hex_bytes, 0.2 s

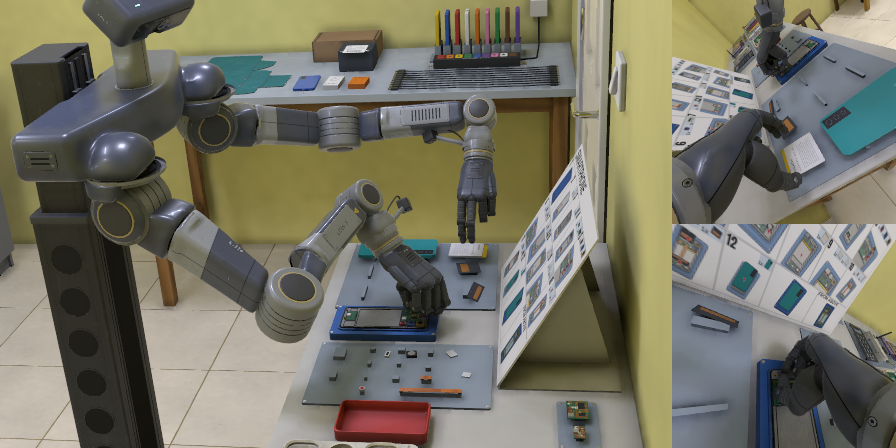R 91 883 1588, 2 100 -1, 80 -2 -60, 0, tips 17 37 106, 18 59 108, 6 43 74, -10 40 66, -21 39 59. L 205 838 1853, -1 100 -3, 22 3 98, 65, tips 15 -7 124, 24 -87 126, 6 -87 125, -10 -41 66, -22 -39 60. Base. Camera 895, -3 40 92, 100 8 0

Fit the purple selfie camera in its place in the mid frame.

800800800800800800FE58007C38028007EC801800800800800800800800800800800800800800800800502800800800800800800800800800800800800800800800800800800
